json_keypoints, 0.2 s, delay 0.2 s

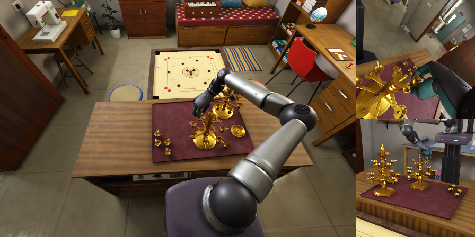R 522 -27 1023, -3 6 -100, -42 91 7, 12, tips 15 34 124, 23 60 125, 7 61 125, -10 43 56, -22 42 51. Base. Head -6 54. Camera 15 145 1716, 58 -6 -81, -10 -100 0
{"arm": {"points": [525.3, -34.3, 1142.8, 528.5, -41.1, 1022.0, 515.2, -12.3, 1024.2], "thumb": [14.5, 33.8, 123.7], "index": [23.5, 60.4, 124.8], "middle": [6.6, 60.6, 125.1], "ring": [-10.3, 42.9, 56.2], "little": [-22.1, 42.0, 51.1]}, "base": [0.0, 0.0, 0.000], "head": [-0.099, 0.951]}

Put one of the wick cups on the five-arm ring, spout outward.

{"arm": {"points": [524.5, -33.6, 1136.2, 525.1, -34.5, 1015.8, 517.4, -16.1, 1017.3], "thumb": [15.2, 42.5, 121.5], "index": [22.5, 54.6, 123.1], "middle": [6.6, 58.0, 124.2], "ring": [-10.4, 43.2, 56.0], "little": [-21.5, 41.5, 51.2]}, "head": [-0.099, 0.950]}
